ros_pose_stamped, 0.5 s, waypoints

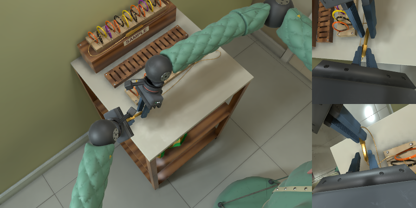R 693 203 51, -5 46 -88, 96 -22 -17, 23. L 702 256 50, 22 -56 -80, -90 20 -39, 14. Camera 337 423 1017, 32 -26 -91, -67 -74 -2
right_pose: {position: {x: 0.6927, y: 0.2029, z: 0.0505}, orientation: {x: -0.770, y: -0.590, z: -0.124, w: 0.207}}
right_gripper: {position: 0.0235}
left_pose: {position: {x: 0.7021, y: 0.2563, z: 0.0500}, orientation: {x: 0.551, y: -0.771, z: 0.309, w: 0.077}}
left_gripper: {position: 0.0144}

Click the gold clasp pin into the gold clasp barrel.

right_pose: {position: {x: 0.6784, y: 0.1403, z: 0.0860}, orientation: {x: -0.770, y: -0.591, z: -0.123, w: 0.207}}
left_pose: {position: {x: 0.6969, y: 0.2444, z: 0.0333}, orientation: {x: 0.584, y: -0.765, z: 0.227, w: 0.149}}
left_gripper: {position: 0.0000}
